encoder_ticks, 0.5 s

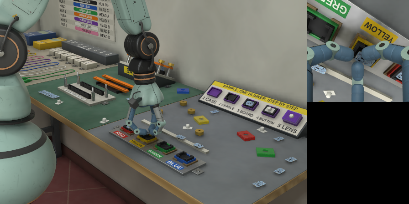R joints 23 22 134 -15 13 -98, 290 -169 831, 0 -13 -99, 0 99 -13, 14, tips 0 -15 132, 13 7 133, -13 7 133. Torso joints 253. Base. Camera -369 -965 1327, 60 71 -36, 76 -65 0
2311,2293,3578,1874,2201,936,14,0,-15,132,13,7,133,-13,7,133,253,0,0,2048

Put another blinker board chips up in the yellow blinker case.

2309,2310,3576,1855,2188,963,11,0,-15,133,11,6,132,-10,7,132,253,0,0,2048
